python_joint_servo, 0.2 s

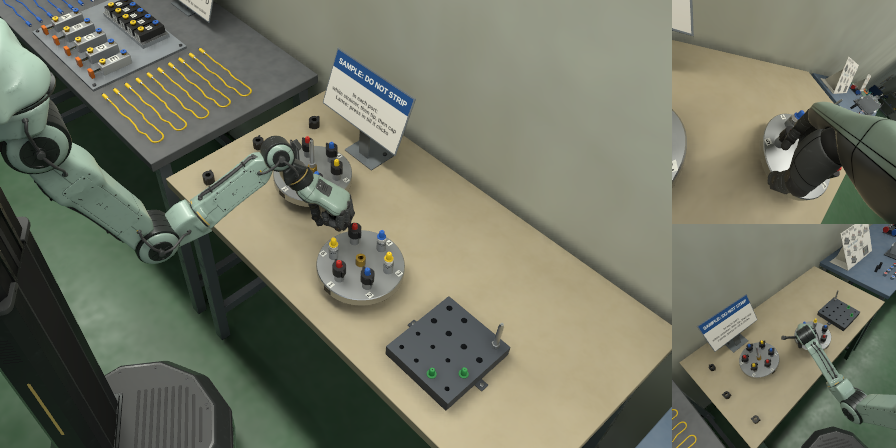R joints -23 16 98 -26 -86 40, 639 152 981, 1 -1 -100, 93 -38 1, 26, tips 20 24 149, 20 85 150, 8 52 89, -13 48 79. Torso joints 768. Base. Camera 502 -1016 2328, 8 65 -75, 99 -13 0
arm.servo_j([-0.393, 0.281, 1.716, -0.445, -1.509, 0.696])
arm.gripper.move(0.026)
arm.move_thumb(0.020, 0.024, 0.149)
arm.move_index(0.020, 0.085, 0.150)
arm.move_middle(0.008, 0.052, 0.089)
arm.move_ring(-0.013, 0.048, 0.079)
torso.move(0.768)
base.move(0.000, 0.000, 0.000)

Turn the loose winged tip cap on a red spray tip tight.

arm.servo_j([-0.386, 0.334, 1.635, -0.433, -1.485, 0.695])
arm.gripper.move(0.027)
arm.move_thumb(0.020, 0.023, 0.149)
arm.move_index(0.020, 0.087, 0.150)
arm.move_middle(0.008, 0.052, 0.090)
base.move(0.000, 0.000, 0.001)
